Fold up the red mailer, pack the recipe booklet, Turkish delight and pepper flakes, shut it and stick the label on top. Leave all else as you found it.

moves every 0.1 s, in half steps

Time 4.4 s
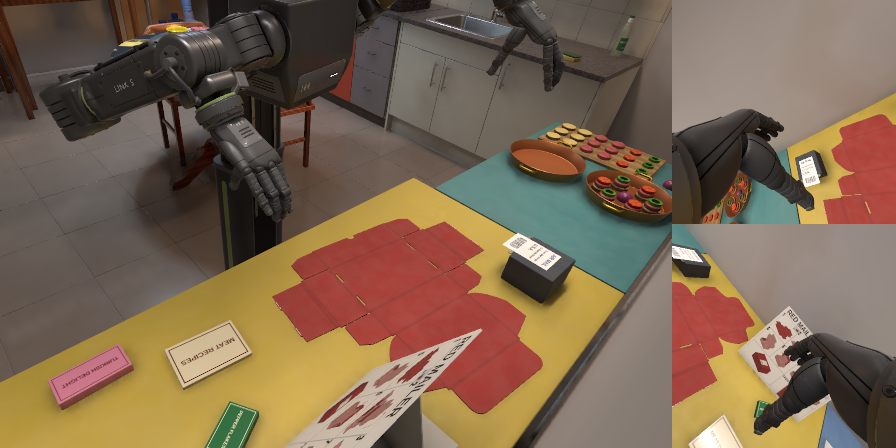C537 R481589382500600500583500444080t513490603i518589604m503590605r489590602l476588586e401578425 L587555435500600500417500556081t513510603i518411604m503410605r489410602l476412586e566510524

B490490443
B489489437
B489489438
B490490447
B493493462
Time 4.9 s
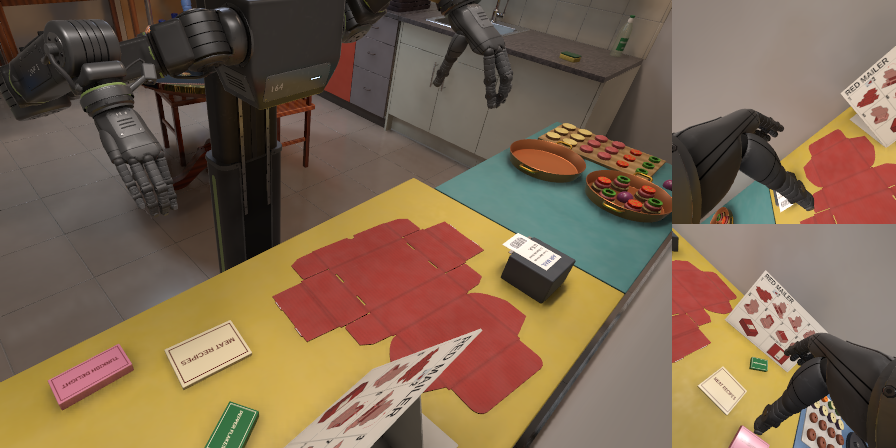C537 R442589383501600500569500428080t513490603i518589604m503590605r489590602l476588586e374578441 L556554412500600500431500572081t513510603i518411604m503410605r489410602l476412586e556510504

B496497480
hold
hold
hold
hold
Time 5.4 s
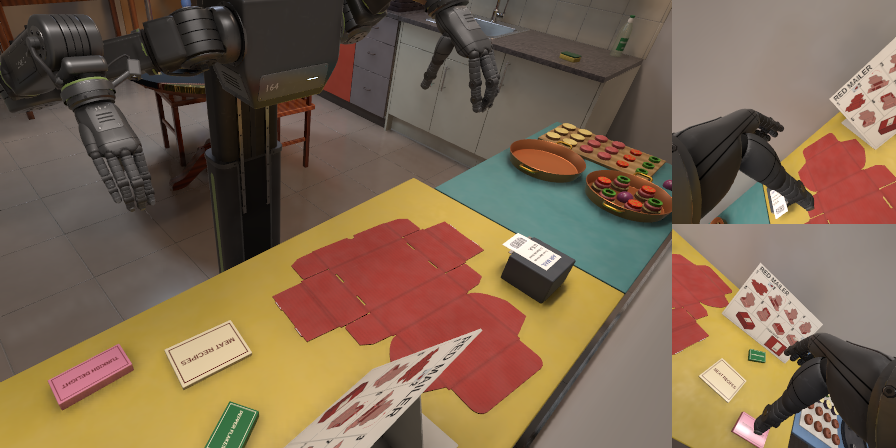C537 R437589384500600500567500426080t513490603i518589604m503590605r489590602l476588586e370578445 L553555409500600500433500574081t513510603i518411604m503410605r489410602l476412586e555510501

hold
hold
hold
hold
hold
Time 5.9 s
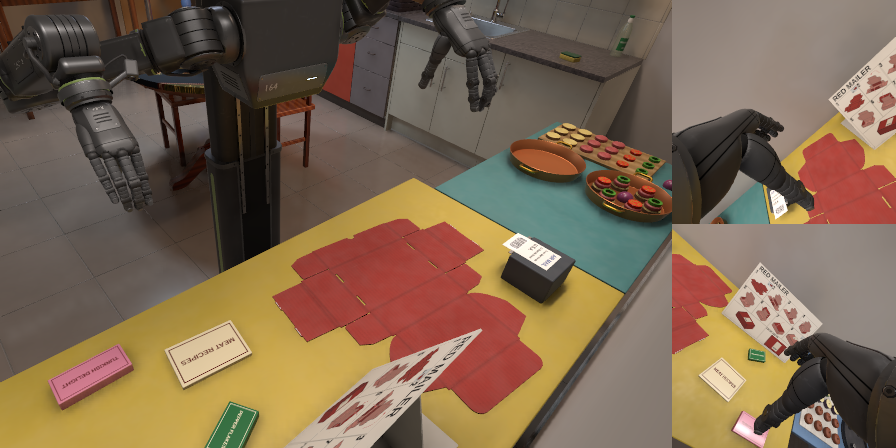C537 R436589384500600500567500426080t513490603i518589604m503590605r489590602l476588586e370578445 L552554409500600500433500574081t513510603i518411604m503410605r489410602l476412586e554510501

hold
R498498504
hold
hold
hold
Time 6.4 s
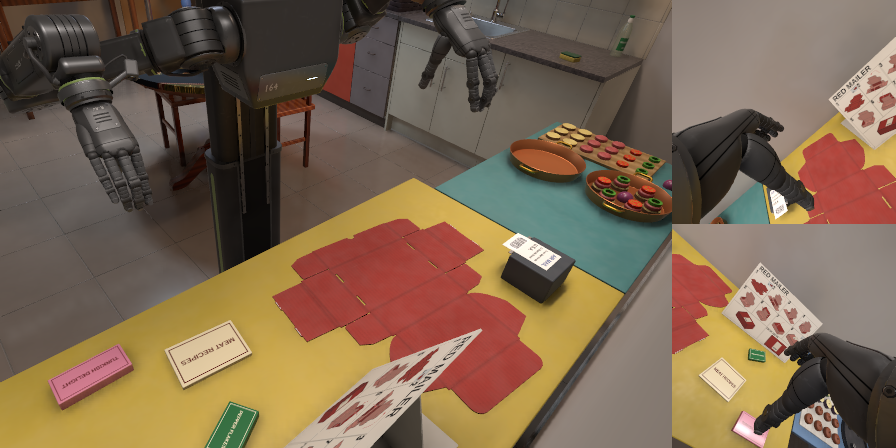C537 R436589384500600500567500426080t513490603i518589604m503590605r489590602l476588586e370578445 L552554409500600500433500574081t513510603i518411604m503410605r489410602l476412586e554510501

R504502504500498500500
R510510504502494500500
R520524505502488498500e508512492
R530536507504482496500e512522490
R544550511504476496500e516532486
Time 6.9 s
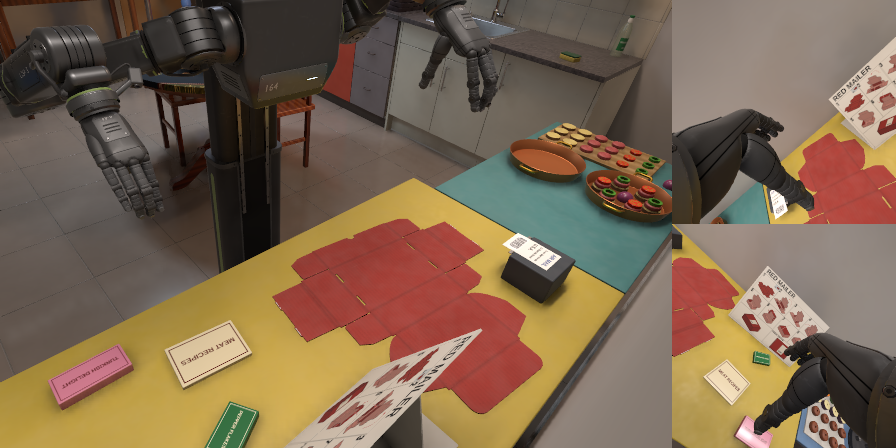C537 R439593384501600502572501430080t513490603i518589604m503590605r489590602l476588586e371580444 L552554409500600500433500574081t513510603i518411604m503410605r489410602l476412586e554510501

R559560516506470494500e519536481
R573572524506462492500e525540477
R585578529506456492500e529544475
R597582539506450490500e535546471
R608584549504446488500e541548467
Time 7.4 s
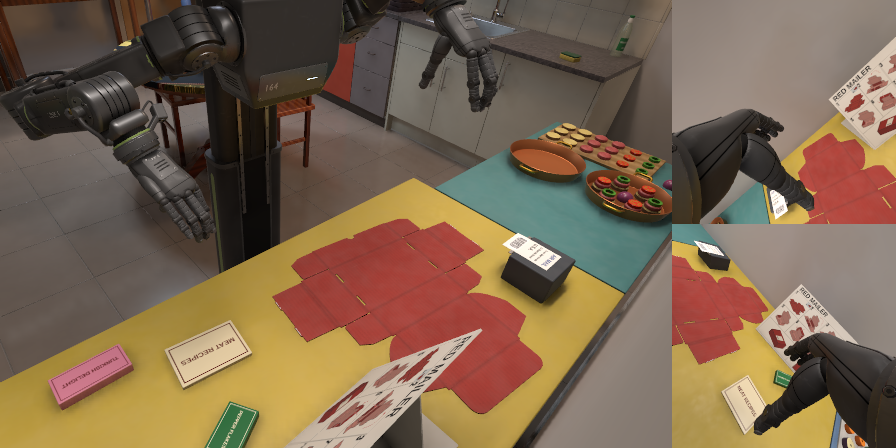C537 R455608389505600507588499452080t513490603i518589604m503590605r489590602l476588586e376587440 L552554409500600500433500574081t513510603i518411604m503410605r489410602l476412586e554509501

R616586560502442486500e545548465
R620584570500438484500e549546462
R623578580500436484500e553542460
R619574588498436484500e555538460
R613568595496438484500e557532460
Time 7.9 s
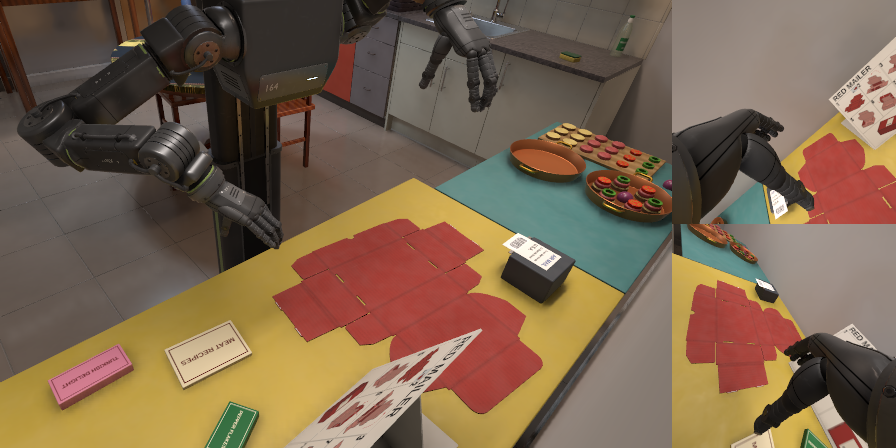C537 R478624403510599510599491492080t513490603i518589604m503590605r489590602l476588586e385595432 L552554409500600500433500574081t513510603i518411604m503410605r489410602l476412586e554509501

R601564599494440484500e555528462
R589558599494442486500e553522462
R577552596494446486500e549514462
R563546590494450488500e545510467
R551540582494456490500e541506469
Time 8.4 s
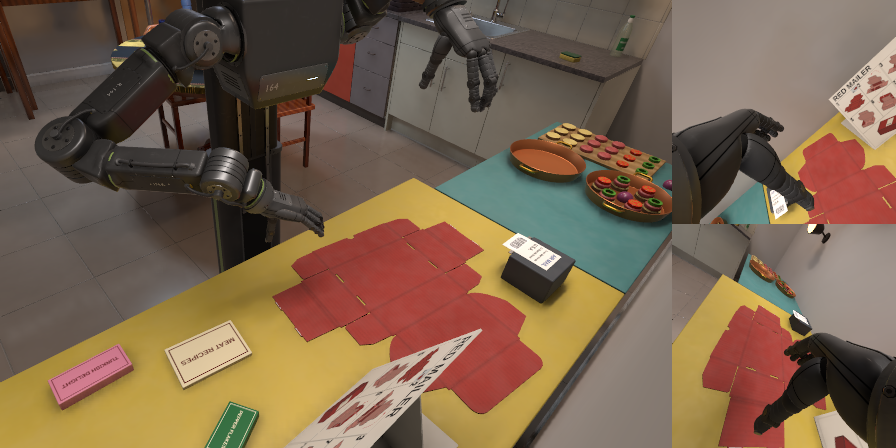C537 R495635421514598510594483529080t513490603i518589604m503590605r489590602l476588586e395599425 L552554409500600500433500574081t513510603i518411604m503410605r489410602l476412586e554510501

R538536573494460490500e535504475
R528530561494468492500e529500479
R519522547496476494500e522500483
R511516534496482496500e516498488
hold
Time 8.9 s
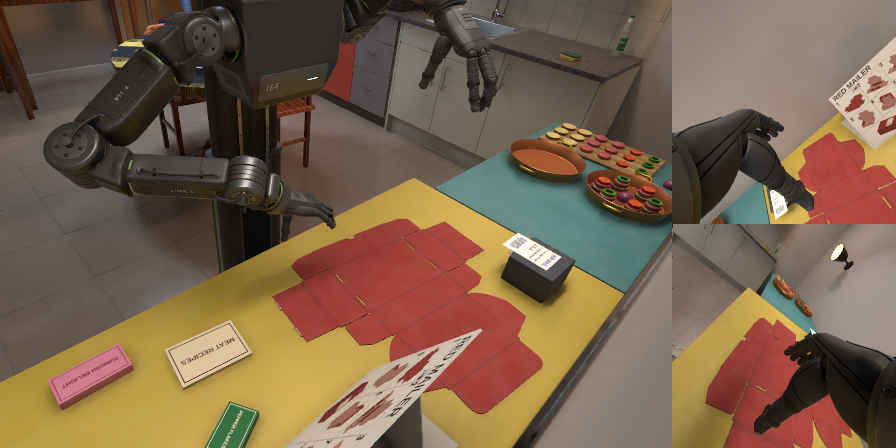C537 R500640430516598509586481547080t513490603i518589604m503590605r489590602l476588586e400599420 L552554409500600500433500574081t513510603i518411604m503410605r489410602l476412586e554509501

R502504512
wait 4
R500498502
R500496504
hold
hold
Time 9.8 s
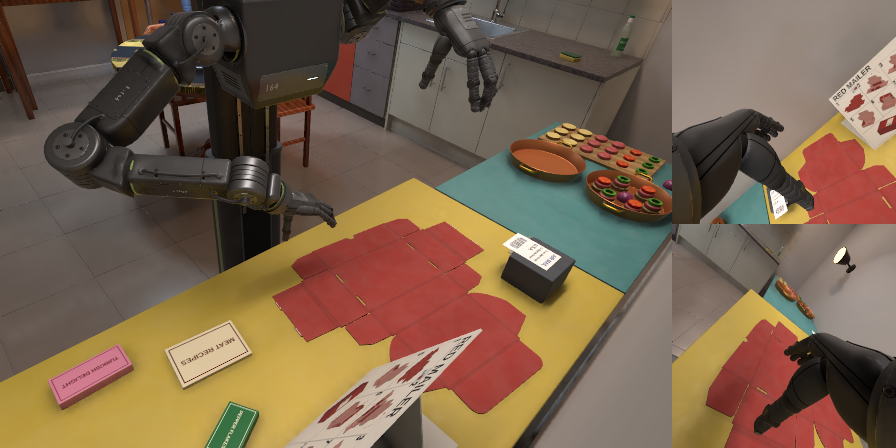C537 R500641431517598509585481549080t513490603i518589604m503590605r489590602l476588586e401599420 L552554409500600500433500574081t513510603i518411604m503410605r489410602l476412586e554509501

hold
hold
L496504502498500506500
L484516500497498520500
L466534495495496540500
L446550492492492566500
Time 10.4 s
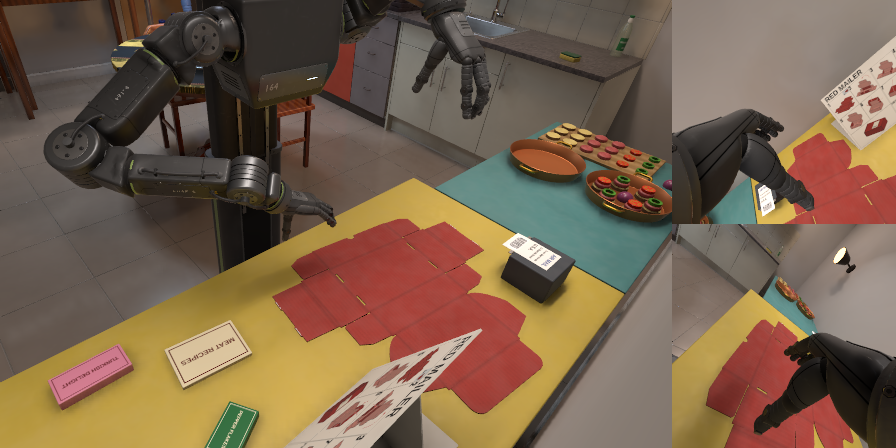C537 R500640431517598509585481549080t513490603i518589604m503590605r489590602l476588586e401599420 L548558408488599499433493574081t513510603i518411604m503410605r489410602l476412586e556511501

L426558488489484594500
L410554487490474622500e574582498
L406536487493462648500e584602503
L418510487497448672500
L451480483508432692500
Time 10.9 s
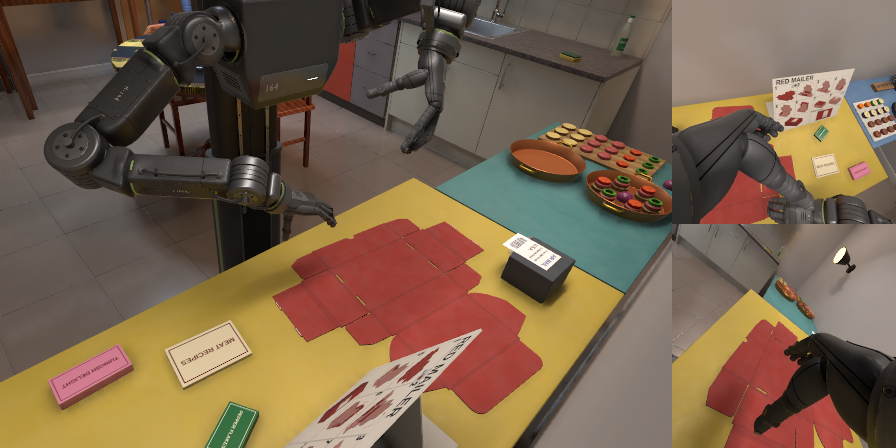C537 R500640431517598509585481549080t513490603i518589604m503590605r489590602l476588586e401599420 L528564404417553483449440561081t513510603i518411604m503410605r489410602l476412586e570527500

L507458482520418709500
L579454482535408725500
L658472487547402735500
L730516503559400742500
L785576529568400746500
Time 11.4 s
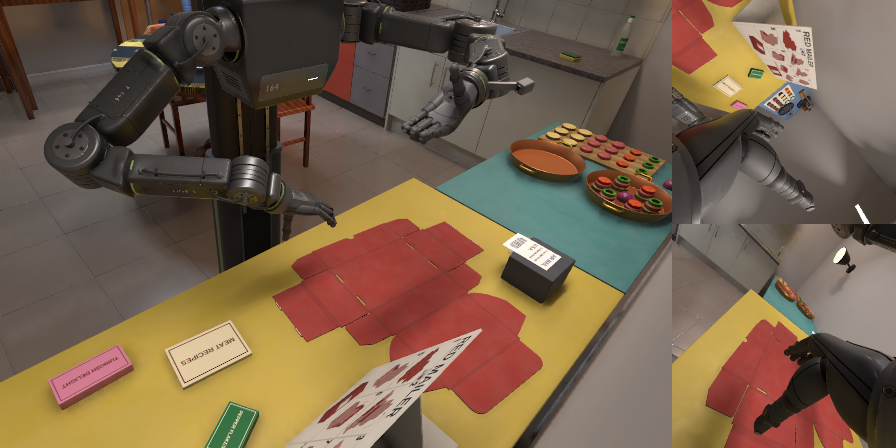C537 R500640431517598509585481549080t513490603i518589604m503590605r489590602l476588586e401599420 L551555399458445428548419534081t513510603i518411604m503410605r489410602l476412586e587560512

L812646566572402748500
L808710611571404744500
L775758656567406736500
L726782695563406724500
L667782717559406712500e469580655
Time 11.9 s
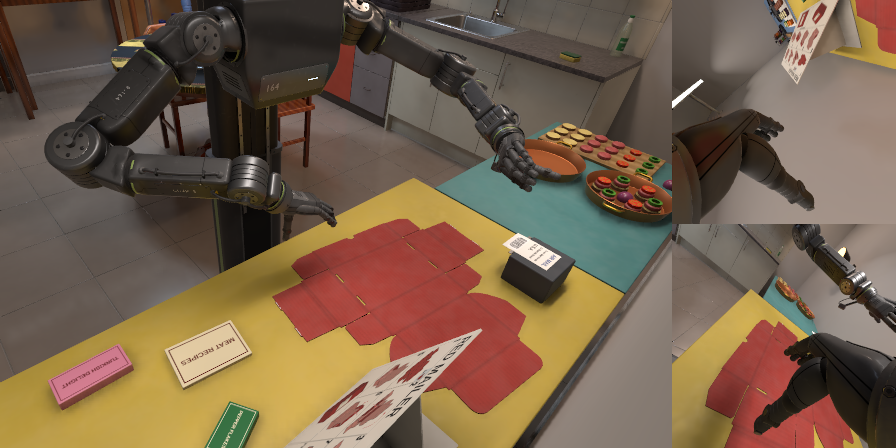C537 R500640431517598509585481549080t513490603i518589604m503590605r489590602l476588586e401599420 L610600422564518425573519566081t513510603i518411604m503410605r489410602l476412586e589589541

L606752699556408692500e464564617
L549700647553422664500e466558559
L499642582548442633500e470552505
L465596531541464605500e475550469
L446560504535482583500e479544453
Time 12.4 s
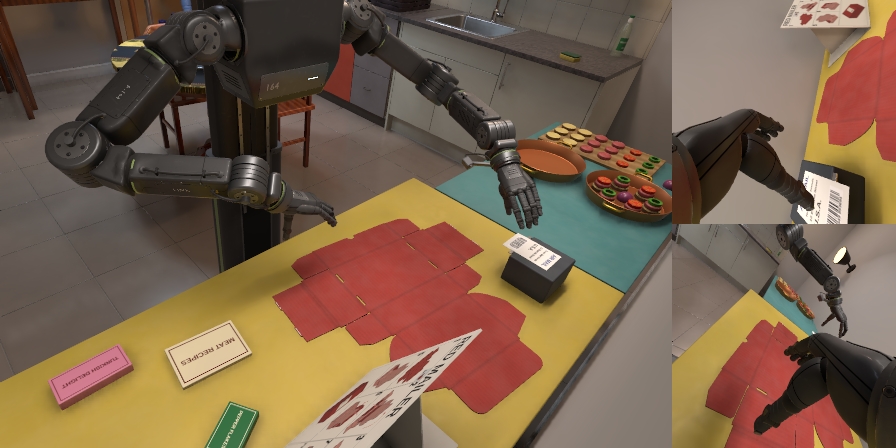C537 R500640431517598509585481549080t513490603i518589604m503590605r489590602l476588586e401599420 L616636446530590470504531595081t513510603i518411604m503410605r489410602l476412586e583600553

L440536494526496567500e482536451
L442520494520502551500e485526458
L454512495513504538500e489518468
L470504497
L484502498504502512500
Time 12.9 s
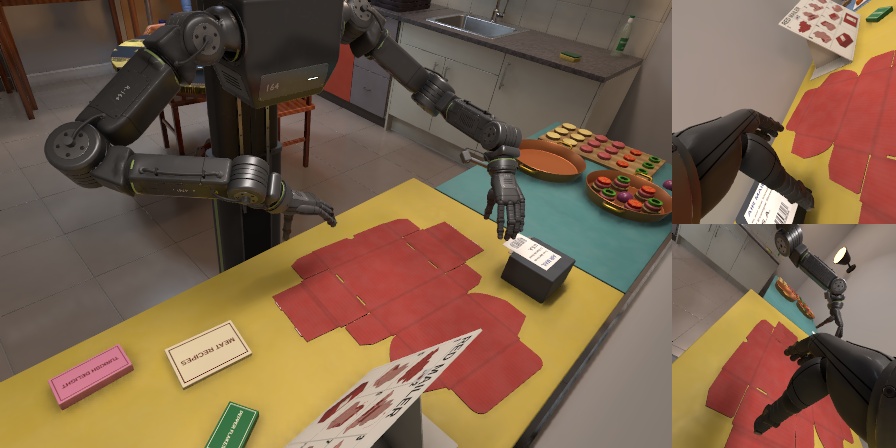C537 R500640431517598509585481549080t513490603i518589604m503590605r489590602l476588586e401599420 L606641445502598481497519598081t513510603i518411604m503410605r489410602l476412586e581605546

hold
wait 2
L500498502
hold
R498508502t500505501i500495501m500495500r500495500l500497502 L500506502t500495501i500505501m500505500r500505500l500503502
R500524502t500510501i500490501m500489500r500489500l500492504 L498524502498502500500t500490501i500510501m500511500r500511500l500508504
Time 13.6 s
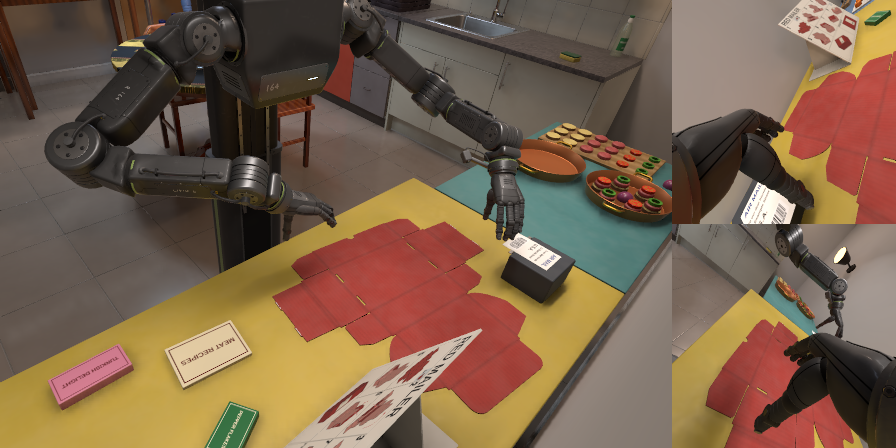C537 R500641431517598509585481549080t513492604i518586605m503587605r490587602l476586587e401599420 L606641445500598481497519598081t513508604i518414605m503413605r490413602l476413587e581605545

R500542502t500511501i500488501m500488500r500488500l500491504 L496542502498506500500t500489501i500512501m500512500r500512500l500509504
R500554502t500513500i500488500m500488500r500488500l501491504 L494554504496508500500t500487500i500512500m500512500r500512500l501509504
R500558504t500512500i500489500m500488500r500488500l501492503 L496556504496508500500t500488500i500511500m500512500r500512500l501507503
R500558504t500512500i500489500m500488500r500488500l500490502 L494558504496506498500t500488500i500511500m500512500r500512500l500510502
R500558504t500505500i500498500m500499500r500494500 L494558502496506498500t500495500i500502500m500502500r500506500l500508501
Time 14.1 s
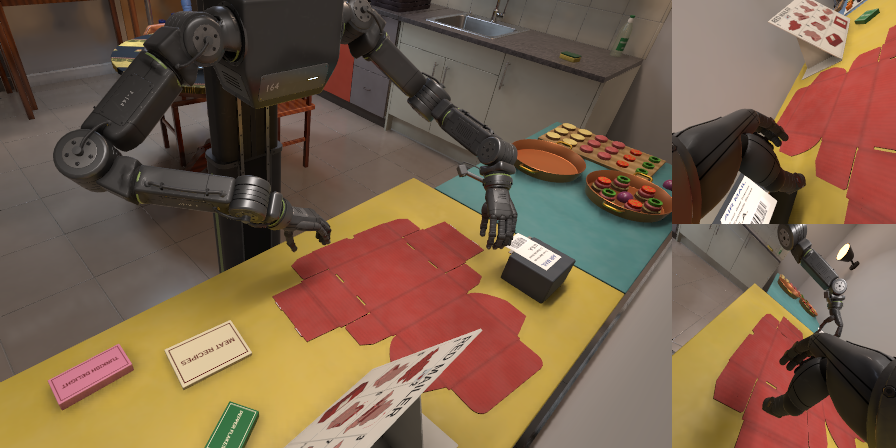C537 R501651432517598510585481549045t513510605i518568606m503568605r490568602l477571592e402603422 L605652445499598479502521598045t513490605i518432606m503432605r490432602l477428592e578609545

R498560504t501518498i500492499m500496499r500495500l500493500 L494558502496508500500t501482497i500508499m500504499r500505500l500508500
R498560502t500502500i500496500m500496500l500500499 L496560504496508500500t500498500i500504500m500504500l500500499
R500560502t500509499i500494500l500498500 L494560504498508500500t500491499i500507499l500502500
R500560502t502521493i500486497m500490498l500499500 L496558504498506500500t501479494i500514497m500510498l500501500
R500560504t500497500i500501500m500499500 L494558502498506500500t500503500i500499500m500501500
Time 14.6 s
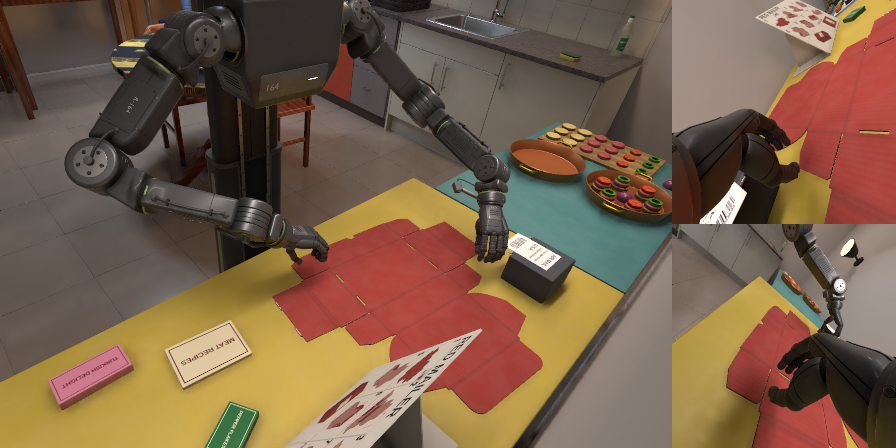C537 R501662432517598510585481549026t513523603i518560605m503563605r490565602l477567592e403608426 L604662445498597477507523597026t513477603i518440604m503437605r490435602l477433592e575612542

R500556502 L496554504498506500500
R500548502 L496548502t499515503
R498540502 L496542502
R498536502 L496538502
R498530502 L498530502
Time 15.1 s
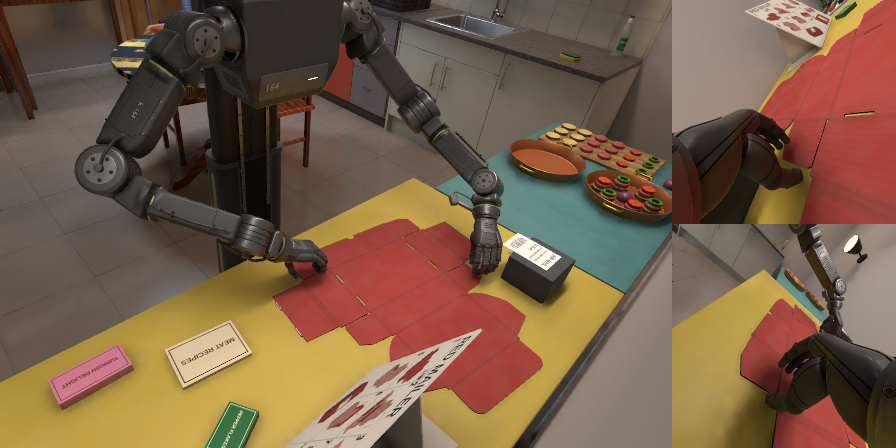C537 R501673432517598510585481549036t513515604i518564605m503564605r490565602l477567592e405612428 L604673445497597476509524597036t513485604i518436605m503436605r490435602l477434592e571615538

R500520502 L498518502
hold
hold
Lt501503501
Rt501498501 L500514498498500500500
Lt501504501
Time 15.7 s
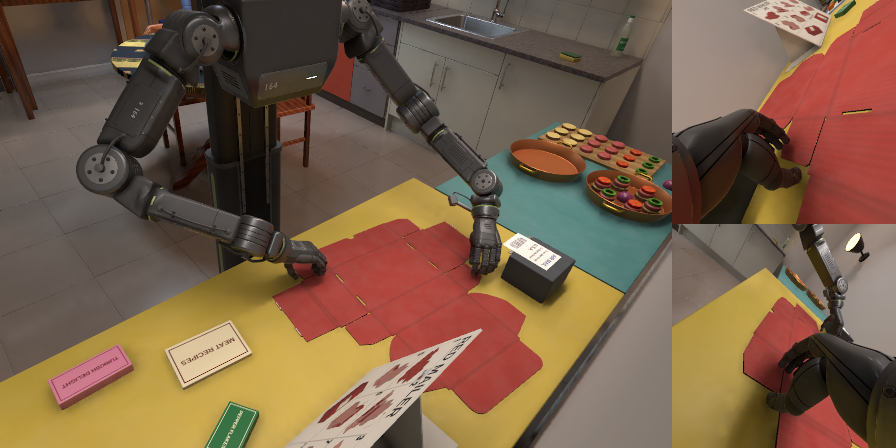C537 R501673432516598509585482549036t512516604i518564605m503564605r490565602l477567592e406613428 L603673446498597477509523597035t512484604i518436605m503436605r490435602l477434592e571616537

Rt501498502
hold
R502508500t501497502 L498512500t501504501
R504506500 L496506500t501505501
R506502500t502497501 L494504500
R510502500 L490504500
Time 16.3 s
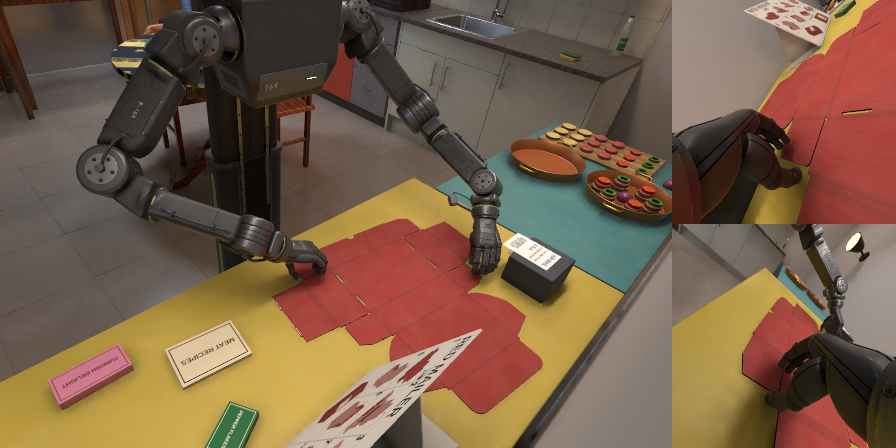C537 R501673432516598509585482549036t513516605i518564605m503564605r490565602l477567592e406613428 L603673446498597477509524597035t512484604i518436605m503436605r490435602l477434592e571616538

R514504500t500497500 L486504500t501506501
R516504500 L482504503
R510504498t498500499 L478504507500498500500t503505501
R498504498t496502499 L470504515502496500500t505505501
R486504496t495503499 L465506523502492502500
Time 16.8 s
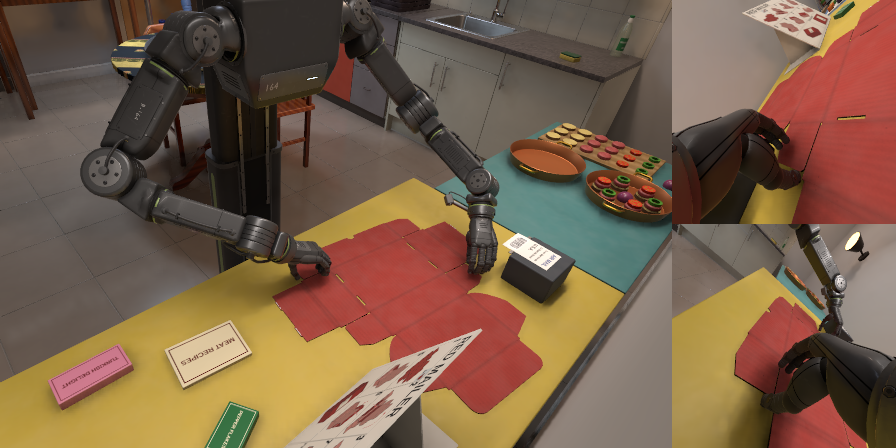C537 R503673431516598509585482549040t516511605i518564605m503564605r490565602l477567592e408614428 L601672446499597477509523597037t510485605i518436605m503436605r490435602l477434592e571616541

R478504497t495503499 L461506529504490502500t506505501
R472502495t495502500 L459506531504488502500t506505501
R470502495 L457506533504488500500
R472502495 L457506531504488500500t507505500
R472502497t499499500 L459506529504490502500t508505500
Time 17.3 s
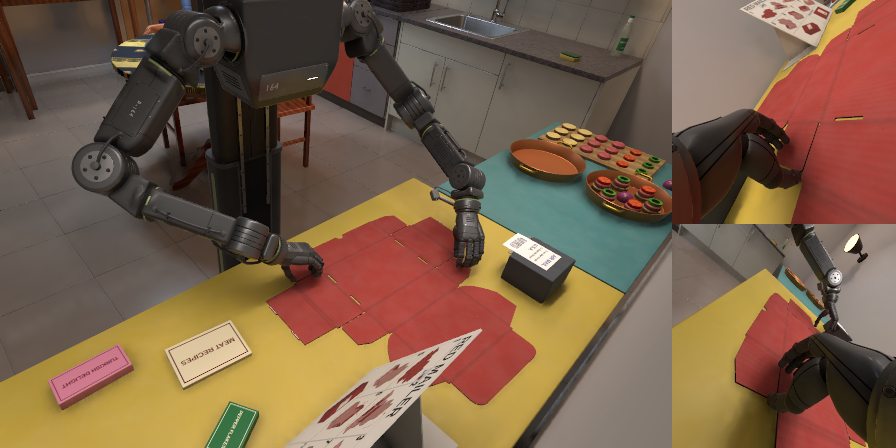C537 R498673430516598509585481549035t510516604i518564605m503564605r490565602l477567592e404611428 L594673452501598479501521598036t510485605i518436605m503436605r490435602l477434592e570617550

R478502497t500498500 L467506523504492502500t508505500
Rt501498500 L478506515502494502500t509505500
R486500500 L490504508t509504501
R482496501t502498501 L506500504
R476484503t503498501 L514486502
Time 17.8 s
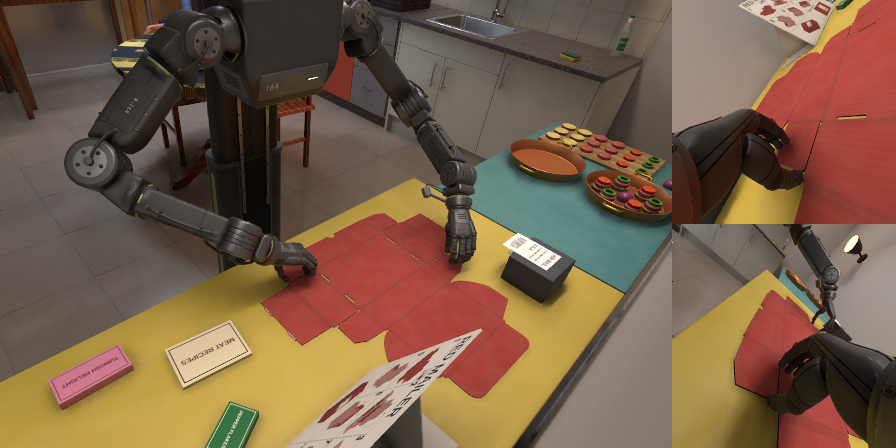C537 R495673430516598509585481549036t510515604i518564605m503564605r490565602l477567592e401609428 L591673454501598481498519598038t514487605i518436605m503436605r490435602l477434592e569618554

R476460503 L518462501e520480503
R492448490t501500500 L518448499t503502500
R523454465t500501500 L514454500t496497499
R552472438 L508472498t494496499
R574486420 L506484496
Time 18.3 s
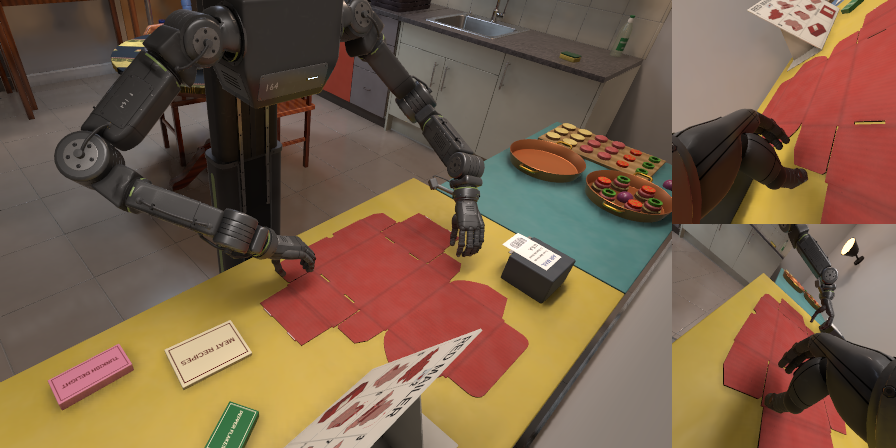C537 R494666427517598509585481549038t513514605i518564605m503564605r490565602l477567592e401606426 L594666454501598481497519598039t517488605i518436605m503436605r490435602l477434592e572615554

R581492411 L506492494t497498500
R583492409 L504494494
R583492409 L504494496
R583490409 L502494496t499500500
R583492409 L504494496
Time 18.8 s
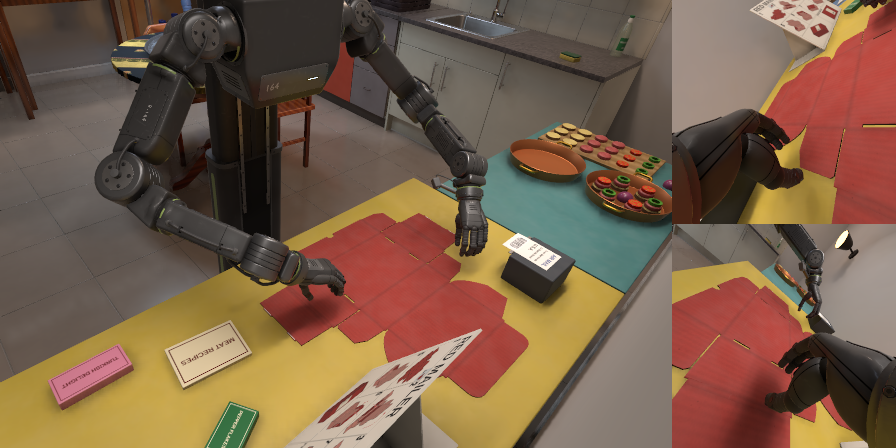C537 R510665409516598510585481549037t513514605i518564605m503564605r490565602l477567592e420612421 L595665453500598481497519598037t513485605i518436605m503436605r490435602l477434592e572614553

R583492409 L504494496
R572494424 L504494496
R549494450
hold
hold
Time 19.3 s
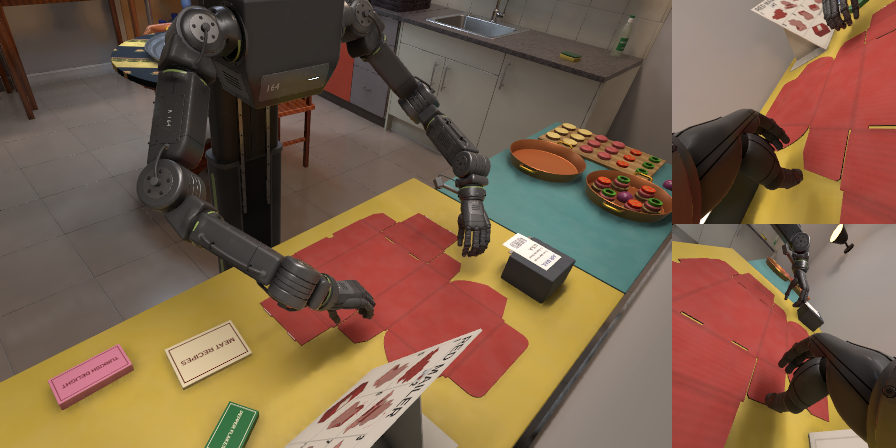C537 R524664394517598510585481549037t513514605i518564605m503564605r490565602l477567592e438612417 L596664452500598481497519598037t513485605i518436605m503436605r490435602l477434592e573614552

hold
hold
hold
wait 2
R498500500 L498498502
hold
